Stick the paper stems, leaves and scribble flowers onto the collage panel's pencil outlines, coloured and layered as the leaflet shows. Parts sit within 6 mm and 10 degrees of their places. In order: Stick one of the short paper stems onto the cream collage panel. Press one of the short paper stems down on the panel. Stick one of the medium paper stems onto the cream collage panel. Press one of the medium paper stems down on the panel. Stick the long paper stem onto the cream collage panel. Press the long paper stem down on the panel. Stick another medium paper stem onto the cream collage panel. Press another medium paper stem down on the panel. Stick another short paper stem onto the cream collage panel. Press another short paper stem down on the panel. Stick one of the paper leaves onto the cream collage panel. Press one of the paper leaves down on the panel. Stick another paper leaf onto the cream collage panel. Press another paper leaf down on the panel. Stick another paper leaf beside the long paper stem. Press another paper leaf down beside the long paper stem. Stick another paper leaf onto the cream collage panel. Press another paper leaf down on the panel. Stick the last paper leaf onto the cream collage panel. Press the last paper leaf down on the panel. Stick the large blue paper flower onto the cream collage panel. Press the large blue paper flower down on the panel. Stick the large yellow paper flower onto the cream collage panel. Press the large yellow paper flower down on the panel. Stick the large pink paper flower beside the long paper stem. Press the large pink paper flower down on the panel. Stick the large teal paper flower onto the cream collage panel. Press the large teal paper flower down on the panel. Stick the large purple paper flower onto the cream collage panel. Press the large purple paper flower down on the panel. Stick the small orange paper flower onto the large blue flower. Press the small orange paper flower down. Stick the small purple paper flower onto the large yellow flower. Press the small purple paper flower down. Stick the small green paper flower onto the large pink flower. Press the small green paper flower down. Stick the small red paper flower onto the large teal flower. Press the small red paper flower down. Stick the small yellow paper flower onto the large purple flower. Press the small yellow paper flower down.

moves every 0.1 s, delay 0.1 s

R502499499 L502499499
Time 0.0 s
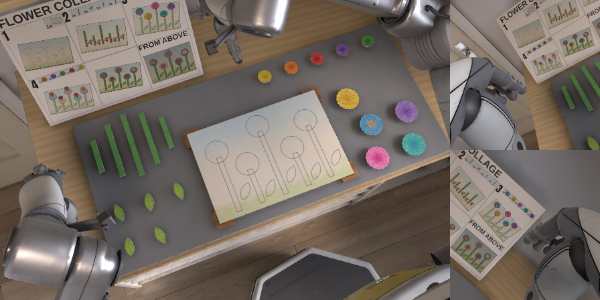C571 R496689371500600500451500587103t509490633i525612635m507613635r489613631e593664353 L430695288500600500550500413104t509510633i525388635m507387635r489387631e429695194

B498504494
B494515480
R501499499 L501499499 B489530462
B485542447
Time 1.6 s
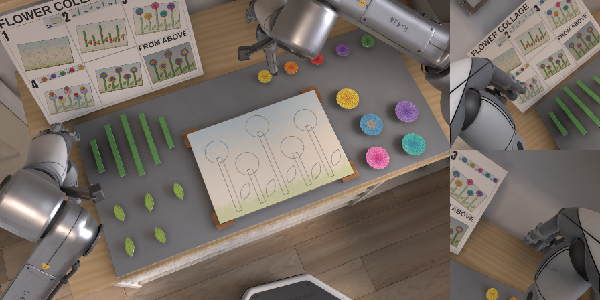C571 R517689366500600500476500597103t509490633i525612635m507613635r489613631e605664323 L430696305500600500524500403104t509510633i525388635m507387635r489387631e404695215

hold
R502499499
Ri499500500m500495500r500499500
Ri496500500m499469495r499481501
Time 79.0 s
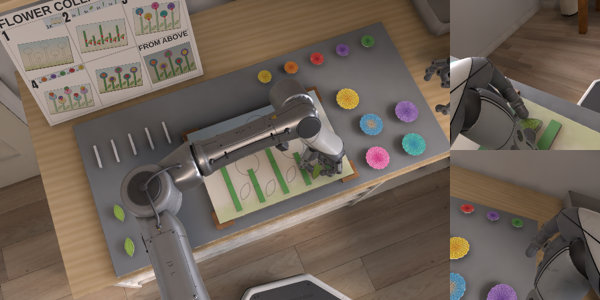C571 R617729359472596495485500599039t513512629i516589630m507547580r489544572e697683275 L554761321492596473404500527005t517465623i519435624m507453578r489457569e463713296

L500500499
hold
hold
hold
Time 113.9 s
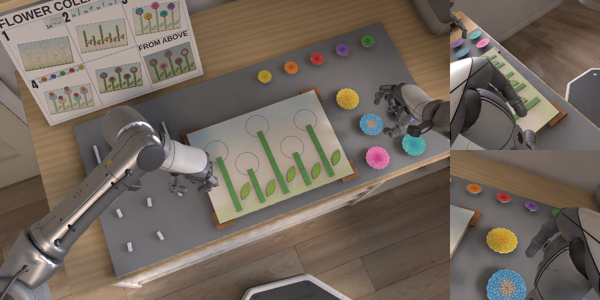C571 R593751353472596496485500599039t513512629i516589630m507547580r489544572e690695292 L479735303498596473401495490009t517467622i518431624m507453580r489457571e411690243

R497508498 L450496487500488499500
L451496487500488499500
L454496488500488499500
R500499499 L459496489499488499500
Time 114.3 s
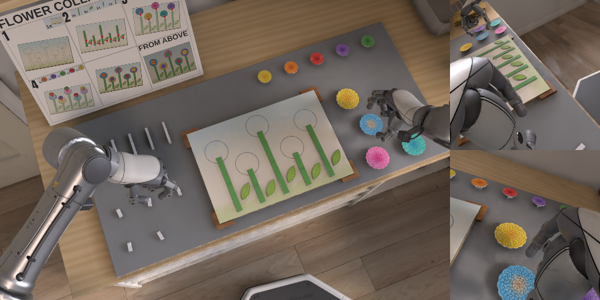C571 R591755352472596496485500599039t513512629i516589630m507547580r489544572e689697294 L458733298506596473404498473009t517467622i518431624m507453580r489457571e406687225

L469497491499490499500
L480498494500493499500
L491499497
hold
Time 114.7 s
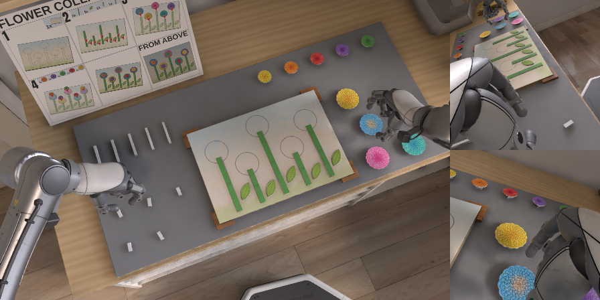C571 R591755352472596496485500599039t513512629i516589630m507547580r489544572e689697294 L445732295511596474409500459009t517467622i518431624m507453580r489457571e405685215

hold
L501499499
hold
hold
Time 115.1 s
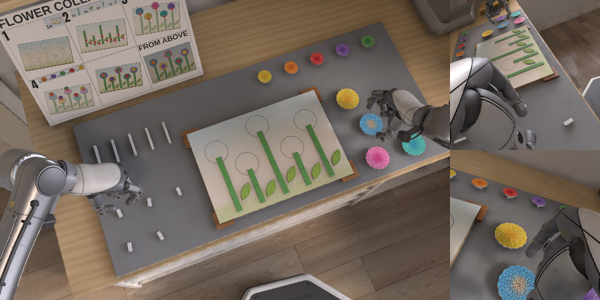C571 R591755352472596496485500599039t513512629i516589630m507547580r489544572e688697294 L444732295512596474409500459009t517467622i518431624m507453580r489457571e405685215

L501499499
L502499499
hold
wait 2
R500505499
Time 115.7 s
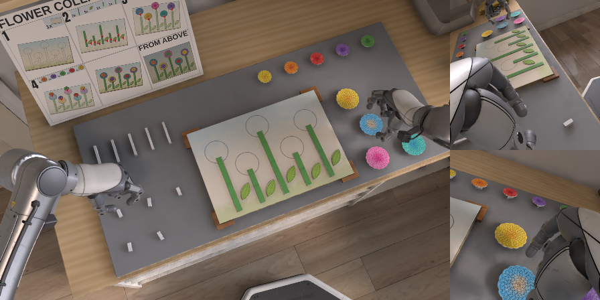C571 R591755352472596496485500599039t513512629i516589630m507547580r489544572e688697294 L445732295511596474409500459009t517467622i518431624m507453580r489457571e405685215

R500510499
R500513500499499501500
R500512500
R500509499
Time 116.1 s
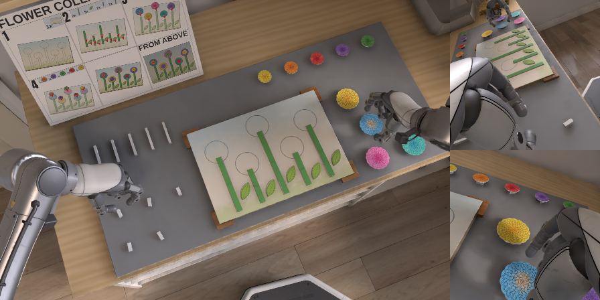C571 R591759353472596495484500599039t513512629i516589630m507547580r489544572e688699294 L445732295512596474409500459009t517467622i518431624m507453580r489457571e405685215

R501506499
hold
hold
R500499499
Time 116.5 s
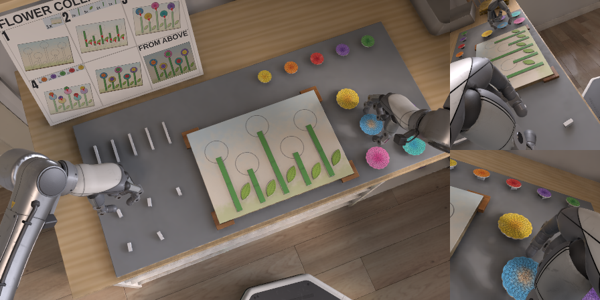C571 R591762353471596495484500599039t513512629i516589630m507547580r489544572e688700294 L445732295512596474409500459009t517467622i518431624m507453580r489457571e405685215

hold
Rt501501498i500499498
Rt501505495i500495495
hold
Rt501504496i500495495
Rt501502497i500496497
Ri500496498
Rt500502499i500496500
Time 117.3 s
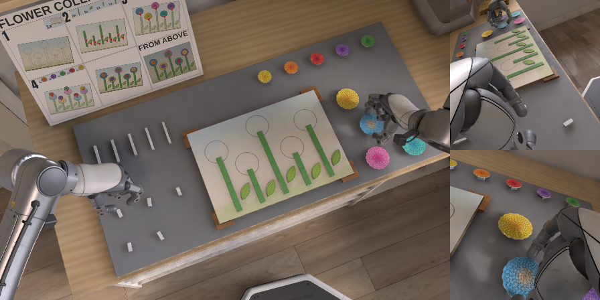C571 R590762353471596495484500599030t514518623i517582624m507547580r489544572e688700294 L445732295512596474409500459009t517467622i518431624m507453580r489457571e405685215

Rt500502500i500495500
Rt501504500i500500501
Rt500501501i500498500
Rt500504500i501495498m500500497r500500497
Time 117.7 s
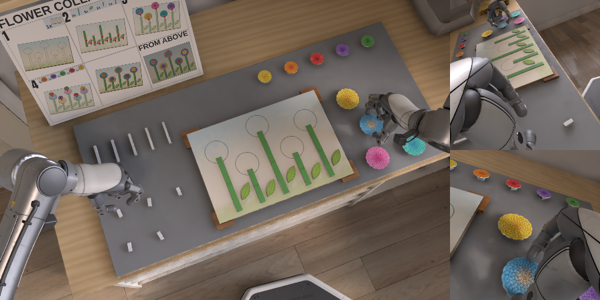C571 R591761353471596495484500599029t514519622i516581624m507547580r489544572e688700294 L445732295512596474409500459009t517467622i518431624m507453580r489457571e405685215

Rt500504500
Rt500504499i501494498m500500496r500500497
R501496499t500504499m500500497r500500497
R500494499t500504499m500500497r500500497
R500494499m500500497r500500497
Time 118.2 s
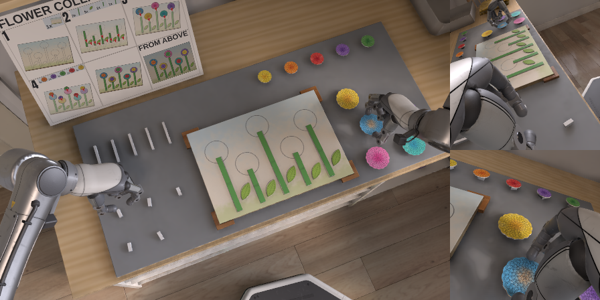C571 R591761353471596495484501599028t514519623i517580623m507547576r489544568e688700294 L445732295512596474409500459009t517467622i518431624m507453580r489457571e405685215

Rt500505499m500500497r500501497
hold
Rt500505499m500500497r500501498
hold
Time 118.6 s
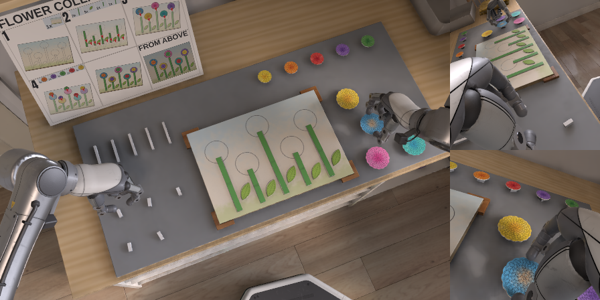C571 R590760353471596495484500599028t514519622i517580623m507547573r489545564e688700294 L445732295512596474409500459009t517467622i518431624m507453580r489457571e405685215

hold
R499491499500501500500
R495484498500502500500
R483481495501504500500
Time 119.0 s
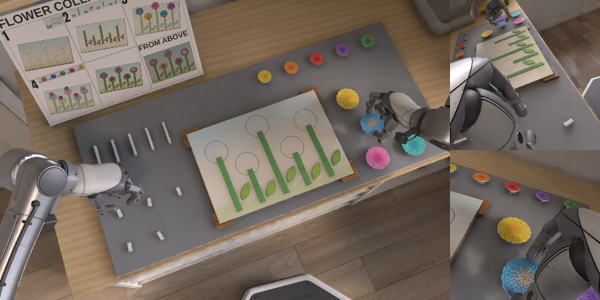C571 R590758353471596495485501599028t514519622i517580623m507547571r489545563e688699294 L445732295512596474409500459009t517467622i518431624m507453580r489457571e405685215

R469484493500505500500 L500499499
R457489491500505500500
R451494490500504499500e457507540
R449497489501505499500i500496499m500500501 Le501496502
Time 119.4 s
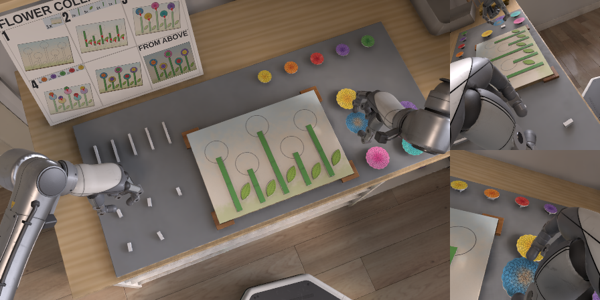C571 R577753350471596497491500600028t514519622i517580623m507547571r489545563e681700303 L445732295511596474409500459009t517467622i518431624m507453580r489457571e405685215

R449498489500505500500
R449499489500505500500
R450499489500505500500
R449499489501505500500
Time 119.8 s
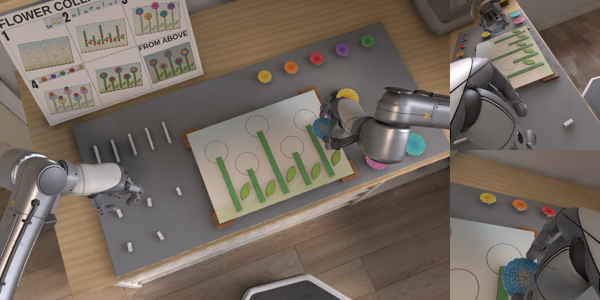C571 R556752346471596499498501600028t514519622i517580623m507547571r489545563e661703318 L445732295511596474409500459009t517467622i518431624m507453580r489457571e405684215

R450499489501505500500
R450499489500505500500
R450499489500505500500
R450499489501505500500
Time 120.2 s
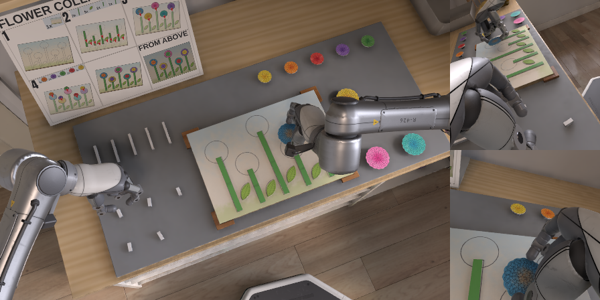C571 R535752343471596501506501600028t514519622i517580623m507547571r489545563e637705328 L444732295511596474409500459009t517467622i518431624m507453580r489457571e405684215

R450499489501505500500
R450499489501505500500
R451500489500505500500
R452502489500505501500e445507495
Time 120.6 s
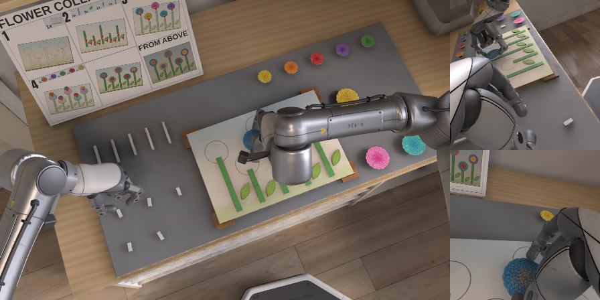C571 R513752339472596503513500599028t514519622i517580623m507547571r489545563e612705331 L444732295511596474409500459009t517467622i518431624m507453580r489457571e406684215

R453504490501505501500 Le500502503
R462510491501505501500
R473515493501504500500
R487513497501503501500
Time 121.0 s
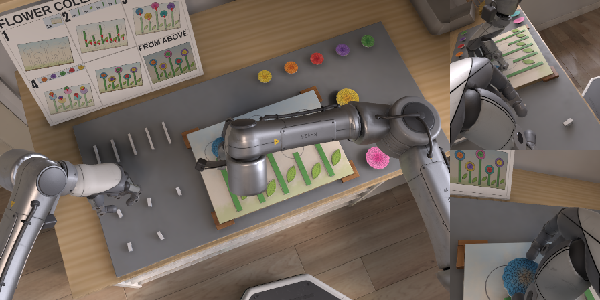C571 R496756335472596505520500598028t514519622i517580623m507547571r489545563e590708329 L444732295512596474409500459009t517467622i518431624m507453580r489457571e406684215

R496511498500502501500
R501508500500502501500
R501505499
hold
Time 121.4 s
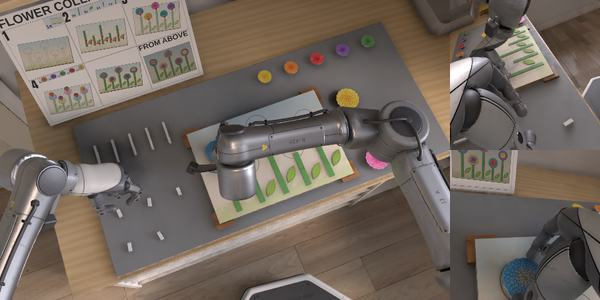C571 R493760335472596506523500597028t514519622i517580623m507547571r489545563e586711327 L445732295512596474409500459009t517467622i518431624m507453580r489457571e406684215

hold
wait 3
R502499500
R503499500
hold
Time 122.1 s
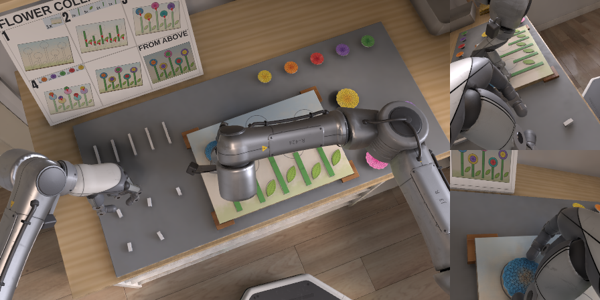C571 R493760335472596507523500597028t514519622i517581623m507547571r489545563e586711327 L444732295512596474409500459009t517467622i518431624m507453580r489457571e406684215

hold
hold
R501500499t500502500i500498500
Rt500501500i500500501
R501498499t500499501i500501500
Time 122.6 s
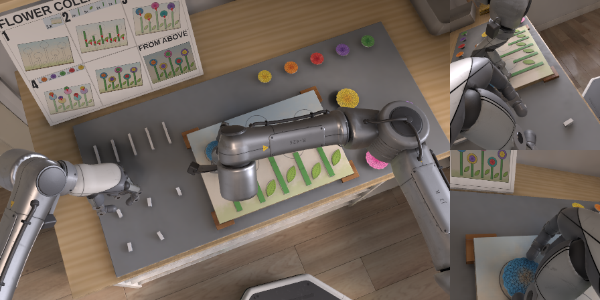C571 R493761335472596507523500597028t514519622i517581623m507547571r489545563e586711327 L444732295512596474409500459009t517467622i518431624m507453580r489457571e406684215

R501496499
R501492500t500498502i500502500
R501489501t499495505i500506504m500500504r500499504
R502490507t498492506i500506506m500500506r500499506
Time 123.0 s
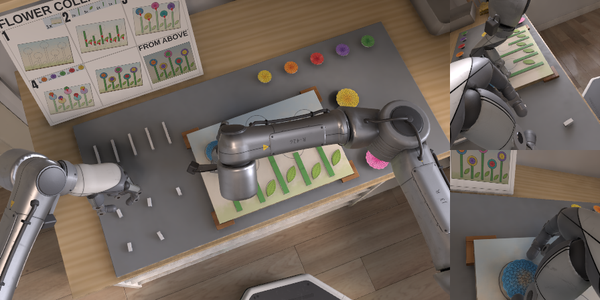C571 R493759335472596506523500597031t514517624i517582624m507547572r489545563e586710327 L444732295512596474409500459009t517467622i518431624m507453580r489457571e406684215

R503494513t499496504i500506506m500500506r500499506
R504498520t500497501m500500505r500500504
R505501523t500498500
R504503516t500498500r500500502
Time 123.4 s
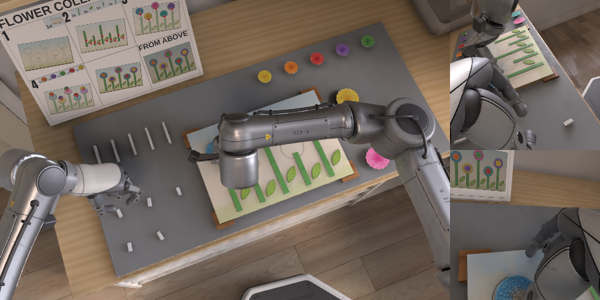C571 R494757341472596506523500597040t513512629i516589631m507547579r489544570e588708328 L444732295512596474409500459009t517467622i518431624m507453580r489457571e406684215

R502504506t500501500m500500501
R501504499
R501504498
hold
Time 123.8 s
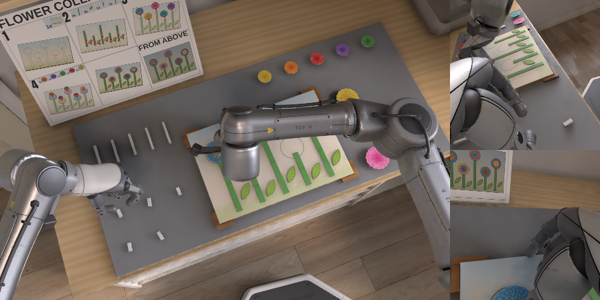C571 R495758344472596506523501597040t513512629i516589631m507547580r489544571e589709328 L445732295512596474409500459009t517467622i518431624m507453580r489457571e406684214

hold
R501498501t500500501
R503492501
R510484503t500500501
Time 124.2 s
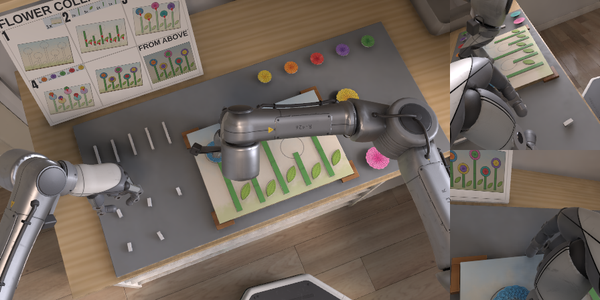C571 R495758344472596506523501597039t513512629i516589631m507547580r489544571e589709328 L444732295512596474409500459009t517467622i518431624m507453580r489457571e406684215

R521479505
R534482509501501500500e530495506
R543489513500502500500 Le499503503
R548495515t500500499
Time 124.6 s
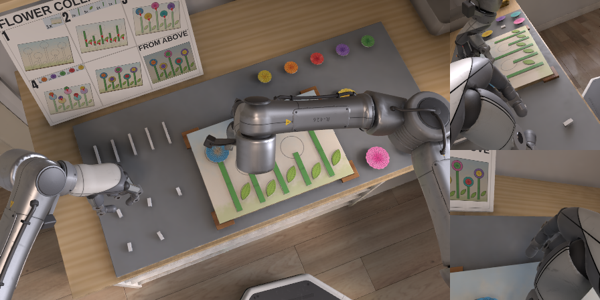C571 R504751347472596507524500597040t513512630i516589631m507547580r489544571e597705330 L444732295512596474409500459009t517467622i518431624m507453580r489457571e406684214

R549499515
R549498515500501500500
R549499515500502500500
R549499515500502499500
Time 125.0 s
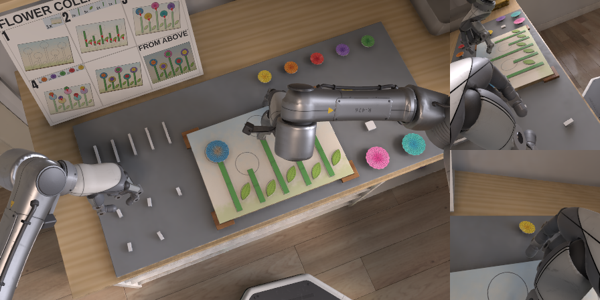C571 R524751354472596507525500597039t513512629i516589631m507547580r489544571e616705331 L444732295512596474409500459009t517467622i518431624m507453580r489457571e405684214

R549499515500502499500
R549500515
R549499515500501500500
R549499515500502500500
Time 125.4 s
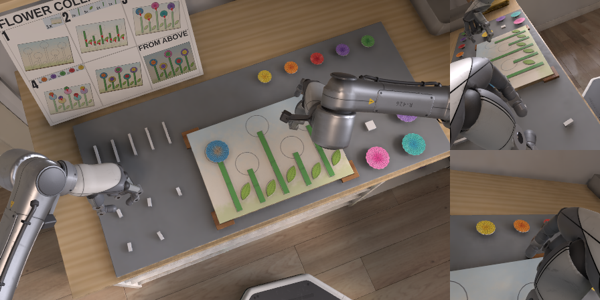C571 R544751360473596508527499596039t513512629i516589631m507547580r489544571e636704328 L444732295512596474409500459009t517467622i518431624m507453580r489457571e405684214

R549499515
R549500515
R549501515499501500500
R546504514499502500500
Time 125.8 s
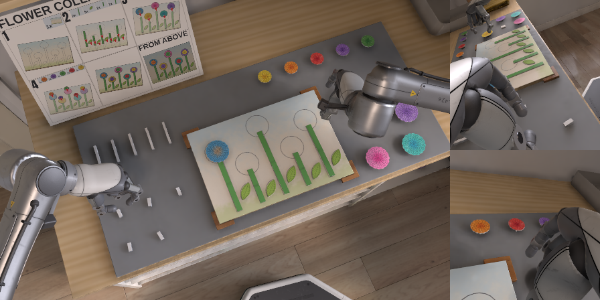C571 R564751366473596509529499596039t513512629i516589631m507547580r489544571e654703322 L444732295512596474409500459009t517467622i518431624m507453580r489457571e405684214

R540507512500502500500
R526509508
R513511503500501500500
R504507501
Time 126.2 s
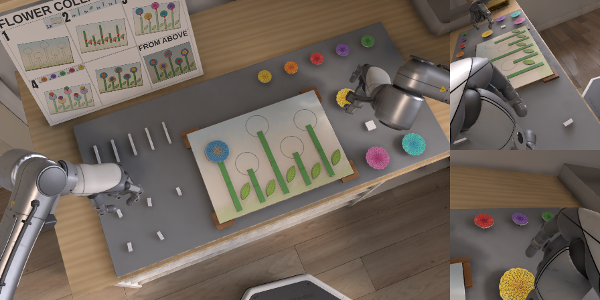C571 R577754370473596509531500595039t513512629i516589631m507547580r489544571e666702315 L445732295512596474409500459009t517467622i518431624m507453580r489457571e405685214

hold
R501499499
hold
R501500499
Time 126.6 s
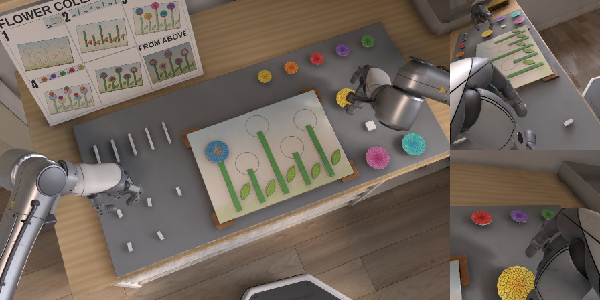C571 R578755371473596509531500595039t513512629i516589631m507547580r489544571e667703314 L445732295512596474409500459009t517467622i518431624m507453580r489457571e405685215

R500505499
R499510499
R499512499
R500511499501500500500
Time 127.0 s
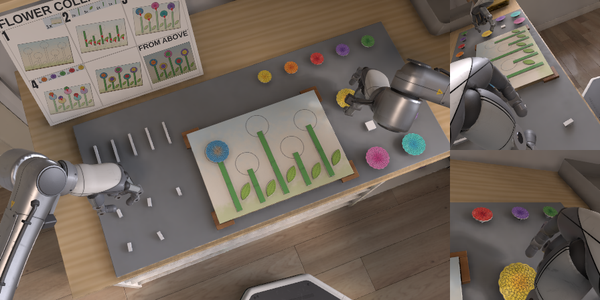C571 R577758371473596509531500595039t513512629i516589631m507547580r489544571e667704315 L445732295512596474409500459009t517467622i518431624m507453580r489457571e405685215

R501509499
R501506499
hold
R501500499
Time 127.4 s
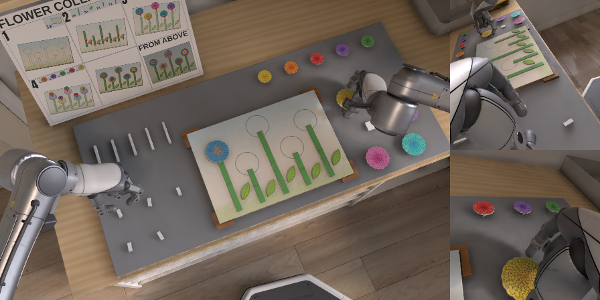C571 R577762370473596509531499595039t513512629i516589631m507547580r489544571e666706315 L445732295512596474409500459009t517467622i518431624m507453580r489457571e405685215

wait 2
Rt501502498i500499498
Rt501505495i500495495
hold
Rt501504496i500495495
Rt501502497i500496497
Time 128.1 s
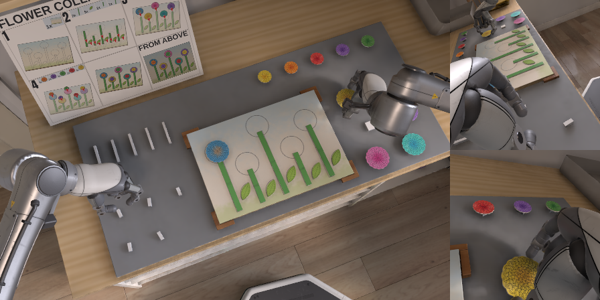C571 R577762370473596510531499595032t514517624i517584625m507547580r489544571e667706315 L445732295512596474409500459009t517467622i518431624m507453580r489457571e405685215

Ri500496498
Rt500502499i500496499
Rt500502500i500501500
Rt501503500
Rt500500501i500499500
